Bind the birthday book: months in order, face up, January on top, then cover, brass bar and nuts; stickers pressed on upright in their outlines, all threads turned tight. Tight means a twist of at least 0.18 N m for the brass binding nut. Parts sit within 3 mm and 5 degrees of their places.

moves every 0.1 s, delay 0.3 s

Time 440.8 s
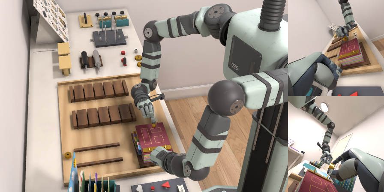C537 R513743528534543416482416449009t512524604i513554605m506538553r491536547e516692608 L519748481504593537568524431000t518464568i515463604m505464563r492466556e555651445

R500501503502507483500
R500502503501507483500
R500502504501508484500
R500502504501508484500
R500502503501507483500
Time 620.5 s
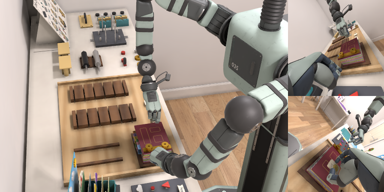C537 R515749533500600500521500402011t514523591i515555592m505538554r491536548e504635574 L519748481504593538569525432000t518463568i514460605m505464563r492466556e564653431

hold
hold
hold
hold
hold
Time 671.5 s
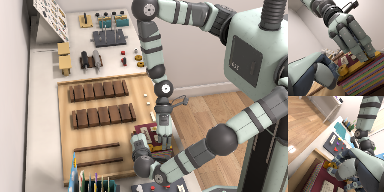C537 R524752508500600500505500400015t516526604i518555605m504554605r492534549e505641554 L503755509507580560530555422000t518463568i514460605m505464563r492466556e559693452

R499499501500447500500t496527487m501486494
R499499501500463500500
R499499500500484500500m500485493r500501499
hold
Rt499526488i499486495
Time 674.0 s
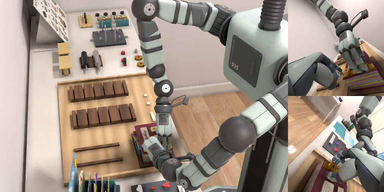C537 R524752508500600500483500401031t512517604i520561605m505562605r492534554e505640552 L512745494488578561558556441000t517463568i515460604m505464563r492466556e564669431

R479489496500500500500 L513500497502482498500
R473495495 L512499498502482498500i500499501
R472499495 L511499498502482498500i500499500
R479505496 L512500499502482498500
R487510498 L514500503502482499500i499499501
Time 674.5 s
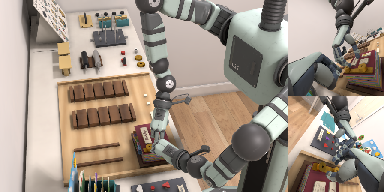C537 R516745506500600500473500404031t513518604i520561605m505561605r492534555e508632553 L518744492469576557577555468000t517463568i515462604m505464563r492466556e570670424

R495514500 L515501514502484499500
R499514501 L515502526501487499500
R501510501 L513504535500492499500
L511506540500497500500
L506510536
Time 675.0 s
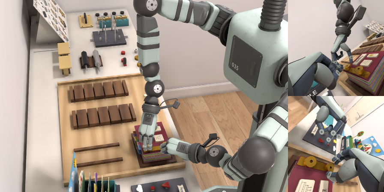C537 R509751505500600500473500404031t513518604i520561605m505561605r492534555e506637553 L524745497455575548584554494000t517463568i515461604m505464563r492466556e574682424

L502514527
L500514516
L500513508
L500512504
L501511501
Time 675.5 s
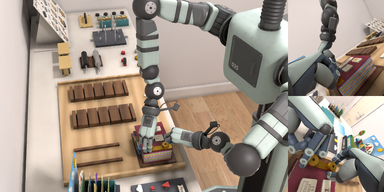C537 R509752505500600500473500404031t513518604i520561605m505561605r492534555e506639552 L526751513454576546584554497000t517463568i515461604m505464563r492466556e571697436

L501507500
hold
hold
Li500498501
hold
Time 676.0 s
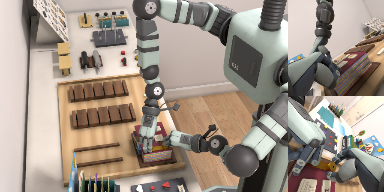C537 R509752505500600500473500404031t513518604i520561605m505561605r492534555e506638552 L526755514453575547584554497000t517463568i515461604m505464563r492466556e571699438

hold
R500500501 Li499498501
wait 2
R500500500
Li499497501
hold
Rt500502500i500498500m500497500
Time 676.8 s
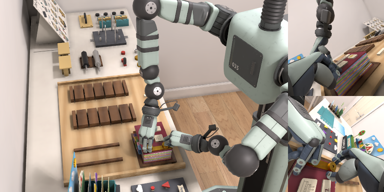C537 R509752505500600500473500404031t513518604i520561605m505561605r492534555e505639553 L526755514454575547584554497000t517463568i515460604m505464563r492466556e571699438

Rt500504500i500496500m500495500 L500503500
R502499500t500504500i500496500m500495500
Rt500504500i500496500m500495500
R501500501500491500500t500504500i500496500m500499500
R500501501500470500500i500496500
R499501502500453500500t500504500i500496500
R498500502500446500500i500499500m500496499 L500503500
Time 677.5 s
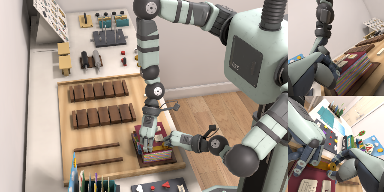C537 R510752505500600500478500402021t513522604i520556605m505557606r492534555e505639553 L526755514453575547584554497000t517463568i514460605m505464563r492466556e571699438

R499500501500445500500t500517494i499492497m499489496r500500498
R500500501500445499500t502529487i497484494m499483493
R500499502501454499500t503532484i497483493m499482492r500500497
R500499501501475500500t500532484i497482493m500483492
Rt497530485r500500498
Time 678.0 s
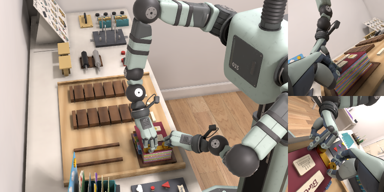C537 R509752505499600500560500420017t515525604i520554605m505555605r492534555e506643546 L526755514453575547584554497000t517463568i514460605m505464563r492466556e571699438

Rt495529486m501486493r500500498
Rt494527488i499483494m501487494r500500498 Li500499500
R501499502500492500500t492523490i499485495m501489495r500500498
R501499502500471500500t491521491i500487496m500490496r500500498
R501499503501453500500t489518493i499489497m500491496r500500498
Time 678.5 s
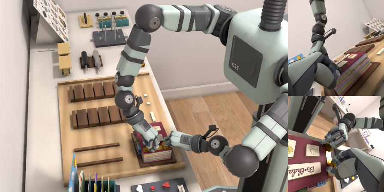C537 R509752505500600500582500443014t519527604i518554605m504553605r492534551e508644542 L526755514453575547584554497000t517463568i514459605m505464563r492466556e571699438

R500499502501446500500t488516494r500501498 Li499496501
R500499498500454500500t489512495i499497499m501491496
R500499497500474500500t497510496r500501499 Li500502500
R501498496499492500500t497509497i500499500m500490497r500501499
R502498496t497508498i500499500 Li500504499
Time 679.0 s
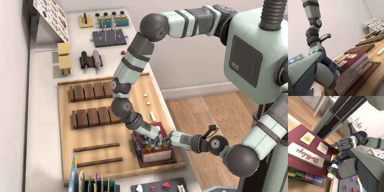C537 R509752507500600501600500507007t517531603i519546603m505555606r492534548e514651529 L526755514453575547584554497000t517463568i514457605m505464563r492466556e571699438

Rr500501499
Rt495506498i500501500m499492497
Rt495499499i501505501m499497498r500499502 Li500503499
R501499496499509500500t494490501i501512502m500504499r500498507 Li500504499
R501498496499530500500t494486502i501514502m500507500r500499506
R501498497499548501500t493485502m500507500r500500506e480486535
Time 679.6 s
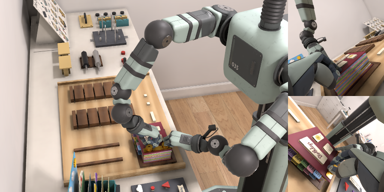C537 R508752507500600501598500522005t519532603i519546603m506554606r492536547e515651527 L526755514453575547584554497000t517463568i514458605m505464563r492466556e571699438

R501498499500555500500t493488501m500505500r500500503
R502498500500555500500t498496500m500502500
R502499499500555500500
R502499499499554500500t501502500m500499500
R502499500499554501500
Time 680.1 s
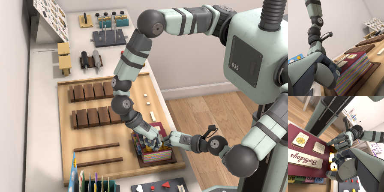C537 R509752505500600500588500453033t512516605i520561605m505562605r492534555e507644543 L526755514453575547584554497000t517463568i514459605m505464563r492466556e571699438

R502500499500555501500
R501500499500555500500
R501499499499546501500
R500498500499525501500
hold
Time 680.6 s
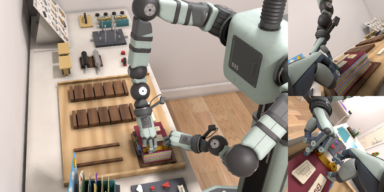C537 R510752505501600500495500400031t512517605i520561605m505561605r492534555e505639554 L526755514453575547584554497000t517463568i514459605m505464563r492466556e571699438

R500500500
hold
hold
R499500499
R498500498t500503500i500498500m500498500
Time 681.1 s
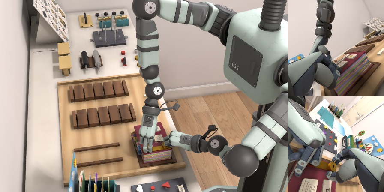C537 R510752505500600500473500404031t512517605i520561605m505561605r492534555e505639553 L526755514453575547584554497000t517463568i514459605m505464563r492466556e571699438

Rt500506500i500495500m500495500
Ri500495500m500495500
Rt500506500i500494500m500494500
R501500500500496500500t500503500i500497500m500497500
R500501500501477500500t501510497i499495499m500495498
R500501500501457500500t503524491i498490496m499490495r500500498
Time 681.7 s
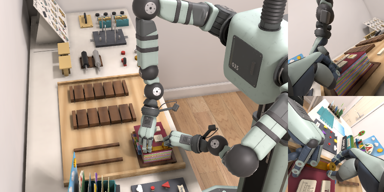C537 R509752504500600500473500404022t512522605i520557605m505557605r492534555e505639553 L526755514453575547584554497000t517463568i514459605m505464563r492466556e571699438

R499500500500448500500t503533484i498485494m499485492
R499500500500445500500t501531485m499487493r500500497 Li501503499
R500499500500444500500t497531484i498483493m500487493
R501499500500448500500t492530485i498481492m501488494r500500498
R502498501500468499500t487526487i497480492r500500498
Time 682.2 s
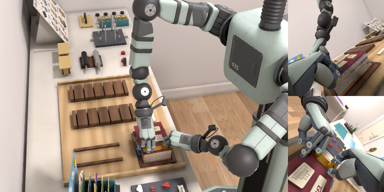C537 R508752504500600500545500411014t522527603i520556605m504552604r492534553e506641549 L526755514453575547584554497000t517463568i514459605m505464563r492466556e571699438

R503498502501488499500t490526487i497480493m502488495r500500498 Li500502499
Rt488523489i497481494m501490495r500500498
Rt487519492i498483495m501492497r500500498
R502498503501500500500t485512496i498485496m501494497r500500498
R501499503t486509497i498487496m501496498 Li499501499
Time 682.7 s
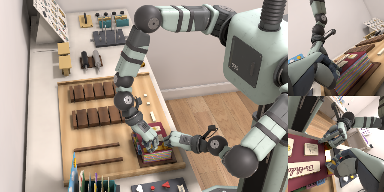C537 R508752504500600499582500443004t531535600i520555605m504548603r492534550e507645542 L526755514453575547584554497000t517463568i515460604m505464563r492466556e571699438

Rt485501501i498494498m501502500r500500502
R501499504501509500500t482488504i499502500m501510502r500499505
R502498504500530500500t483482504i500506500m501514502r500500506e494491521 L502503500
R503498503500548500500t482480504i500506500m501514502r500500505
R500498501500555500500t485480502m501509500 Li500501499
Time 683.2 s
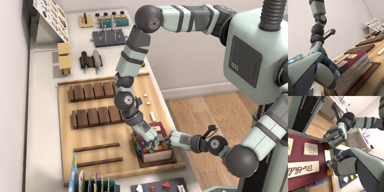C537 R508752504499600500580500440004t530535601i520556606m504549604r492534550e507644543 L526755514453575547584554497000t517463568i515460604m505464563r492466556e571699438

R500499499500556500500t487487500i500502500m501503500 Li500500499
R501499499500555500500t497498500
R502498499499546500500t501503500m500499500
R502498500499525501500t504505500m500499500
Li499499500
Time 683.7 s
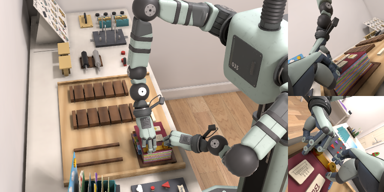C537 R509752504500600501495501400037t509512604i520561606m506562605r492534555e505639553 L526755514453575547584554497000t517463568i515460604m505464563r492466556e571699438

Li499499500
R501500500500500500500t501501500 Li499498500
hold
Li499497500
R501500501 Li499497500
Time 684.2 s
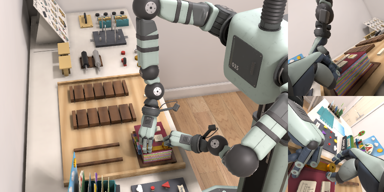C537 R509751504500600500473500404032t513517604i520561606m506562605r492534555e505639553 L526755514453575547584554497000t517463568i514460604m505464563r492466556e571699438

R501501501 L501504500i499496500
R502501502t500503500i500496500m500497500 L501505500
Rt500506500i500494500m500494500 Li498496501
Rt500509500i500494500m500493500
R500500500500499500500t500504500i500494500
R500500500500491500500t500504500i500495500m500500499 Li499497500
R499501501500470500500t501509497i499495498m499494498
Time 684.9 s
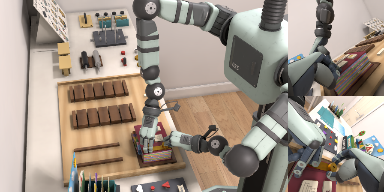C537 R510752505500600500473500404023t513522605i520556606m506558606r492534555e505639553 L526755514453575547584554497000t517463568i514458605m505464563r492466556e571700438

R498501502501453500500t502523491i498489496m499488495r500500498
R498500501500446500500t504533483i497484493m499482492 Li499498500
R499500501500454500500t501532484i497483493r500500497 Li499498500
R499499501500475500500t497531484i497482492m500484492 Li499498500
Rt493528486i498481492m500484493r500500498
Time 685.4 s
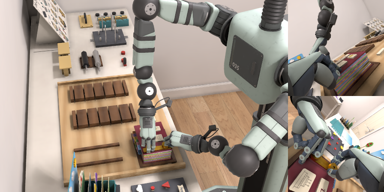C537 R510752505500600500532500405014t518527603i520552605m504554604r492534554e505641551 L526755514453575547584554497000t517463568i514458605m505464563r492466556e571700438

R500499501500499500500r500500498 Li499497500
Rt491527486i498483493r500500498 Li499497500
Rt494517493i496492497m501490496r500500499 Li499497500
Rt499503499i497500500m501498499r500500501 Li499497500
Rt501499500i499502500m501500500 Li499497500
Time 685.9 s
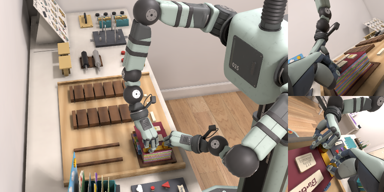C537 R509752505500600500553500415008t521530603i523548604m502553604r492534551e506642549 L526755514453575547584554497000t517463568i514458605m505464563r492466556e571700438

Ri499502500m501501500 Li499497500
Rt500499500
Rt499499500i500501500m501501500 Li499496500
Rt499496500i500503500m500504500 Li499496500
Rt495491501i500508500m501508500r500500502 Li499496500
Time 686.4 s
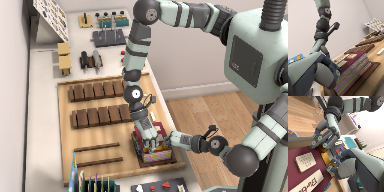C537 R509752505500600500553500415015t523527603i520553605m503555605r492534552e506642549 L526755514453575547584554497000t517463568i514458605m505464563r492466556e571700438

Rt491489501i499509500m502508500r500500503 Li499496500
Rt492493501i500505500m502504500 Li499496500
Rm501499500r500500502
Rt498500500i500499500
R501496501m500498500
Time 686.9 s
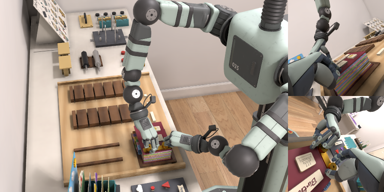C537 R509752505500600500553500415033t515517604i520562605m505563605r492534554e506642549 L526755514453575547584554497000t517463568i514458605m505464563r492466556e571700438

R500485501t499501500
R495480503501501498500t499503500i500498500m500498500 L500501499
R484485508502502493500t499504500i500496500m500495500 L501491499
R473495513503504489500t500504500 L499482498i499496500
R467502517503505486500t500504500i500496500m500495500 L497477494i499499500
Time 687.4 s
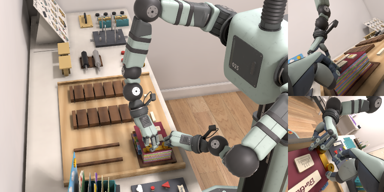C537 R508747505501600500552500415030t513518604i520561605m505561605r492534555e507637550 L526755514453575547584554497000t517463568i514457605m505464563r492466556e571699438

R466507519504505484500t500504500i500496500m500495500 L494480489i500501500
R469513520504506484500i500496500m500495500 L488484486498502499500i500502500
R477519518505505485500t500503500i500496500m500495500 L483489485497503498500
R487526515505504486500t500503500i500496500m500495500 L479493484496504498500e495465489
R494528511504504489500t500504500i500496500m500495500 L478496486495504498500
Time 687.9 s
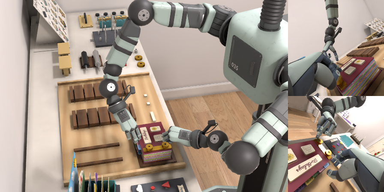C537 R491750515530595506542493410016t513524604i520554605m505552605r492534555e500652562 L521745508455577546585553494000t517463568i514460605m505464563r492466556e569689432

R499524508502503493500t500504500i500496500m500495500 L479500490496503498500
R503518505501501496500t500504500i500496500m500495500 L483505496497503499500
R505515503t500504500i500496500m500495500 L488509501
R505512501t500504500i500495500m500496500 L492509503
Rt500504500i500495500 L497505502
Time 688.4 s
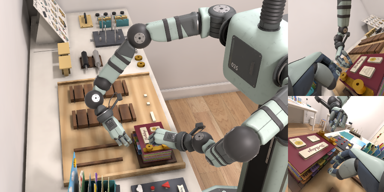C537 R489763520545589510537491408005t513529604i520548605m505545605r492534555e501676566 L510746503460581543586549485000t517463568i514460605m505464563r492466556e565675430

Rt499504500i500495500
Rt499504500
Rt500502499i499498499m500499499
Rt501513495i498493497m500493496r500500499
Rt503525488i496488494m499488493r500500498
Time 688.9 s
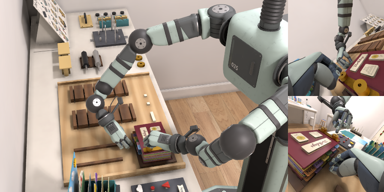C537 R489765520545589510537491408000t513534605i520542606m505542605r492534555e501679566 L509748504460581543586549485000t517463568i514460605m505464563r492466556e564676432

R502499499t503522490i497489495m499489494r500500497
Rt501512495i498494498m499495497
Rt500501500i498499500m500499500r500500498
Rt500498501i498502501m500501501r500500498
Rt500499500i499499500r500500498
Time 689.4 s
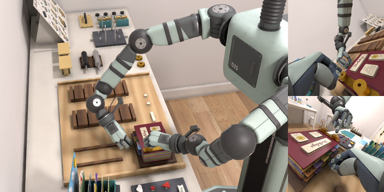C537 R489765520545589510537491408000t513540603i522540605m505540604r492534552e501679566 L509748504460581543586549485000t517463568i514460605m505464563r492466556e564677432

Rr500501499
Ri499498499
hold
R503499500 L502501500
R504499499 L502504499
R505499498 L502507499
R505499497 L502507499
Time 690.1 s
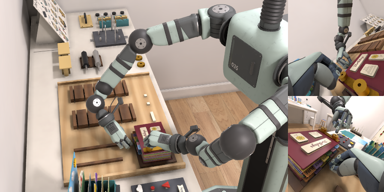C537 R490765520545589510537491408000t513537603i520542605m505541605r492535551e501679566 L509748504460581543586549485000t517463568i514460605m505464563r492466556e564677432

R504499498 L502504500
R504499499 Li500501500
R505499500 L501501500
Ri500499500
R505499501
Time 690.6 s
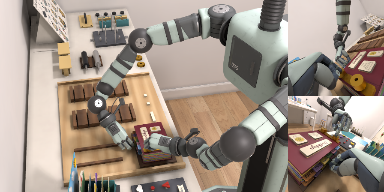C537 R491765519545589510537491408000t513537603i520542605m505541605r492535551e501678565 L509751504460581543586550485000t517463568i514459605m505464563r492466556e564679433

R506499501
R506499501t501501499
Rm499500500 Li500499500
hold
Rt500502499
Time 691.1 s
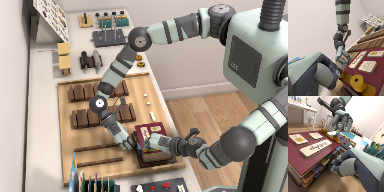C537 R492765519544589509537491407000t513536604i520540605m505541605r492535551e501676565 L509751504460581543586550485000t517463568i515461604m505464563r492466556e564679433

hold
Ri501502500 L502502500i500499500
Rt501501499 L502505500
L502506500
R505499502
R505499502t501502499m501500499
R506500502501500499500i502504501
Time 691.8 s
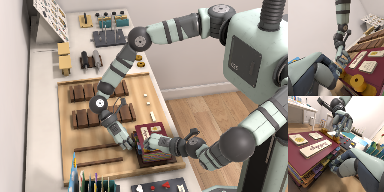C537 R492765519544589509537491407000t512535603i520539604m504541605r492535551e501676565 L509751504460581543585550486000t517463568i515462604m505464563r492466556e564679433

Rt501502499
Rm500499500
Li499499500
hold
Li499498500
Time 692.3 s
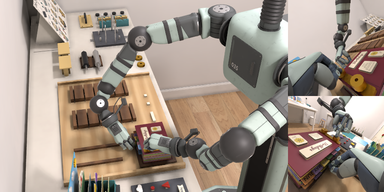C537 R493765519544589510536492407000t511534603i519538604m504541605r492535551e501675565 L509751504460581544585550486000t517463568i515462604m505464563r492466556e564679433

R504499502t500502499
R500499502i503505502
R496497501 L502503500
R493494500 L502498500
R493494500i500502500 L501494500i499498500
Ri499500500 L501490500
Ri499499500 L501490500i500499500
L501494500
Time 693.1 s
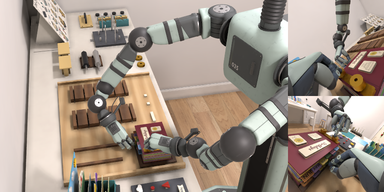C537 R490763519545589510537492407000t512534602i522542606m504541605r492535551e501677565 L509750504460581543586549485000t517463568i515462604m505464563r492466556e564678433

Ri499498499 Li500499500
Li500499500
Li500499500
R503500499 L501503500i500499500
R505502499 L502509500i500499500
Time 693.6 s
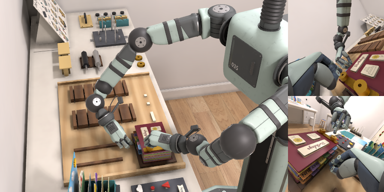C537 R489763519545589510537492407000t512534602i520540605m504541605r492535551e501677565 L509747504460581543586549485000t517464568i515462604m505464563r492466556e564676432

R507504500t500502500i500501500 L502512500i499500500
R507503501 L501510500i500499500
R506501500 L501506500
R504500500 Li500498501
R503500501 L501506500
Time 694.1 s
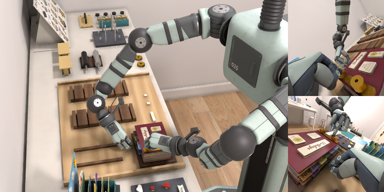C537 R491765519545589510537492407000t512534603i520539604m504541605r492535551e501677565 L509751504460581543586550486000t517464568i515463603m505464563r492466556e564679433

R503500501 Li499498501
R504500501 Li499496501
R505500502 L501506500
R505500502
Li498493502
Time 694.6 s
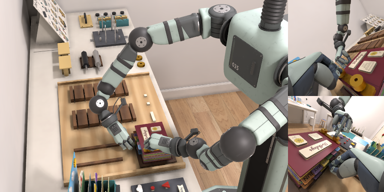C537 R492765518545589510537492407000t511533603i519538604m504541605r492535551e501676565 L509751504460581544585550486000t517463568i515462604m505464563r492466556e564679433

Li499494502
Ri501503501
Rt500502499
Li499494502
hold
R505500502
Li498493502
R506500501i502504501
R507500501
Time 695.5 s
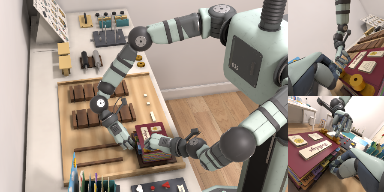C537 R493765518544589510536492407000t511533603i519537604m504540605r492535551e501676565 L509751504460581544585550486000t517463568i515461604m505464563r492466556e564679433

R507500501t500502499
hold
Li498492502
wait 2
R504500502i503506502
R501500502 L500505500i498491502
R499500502 L500501500
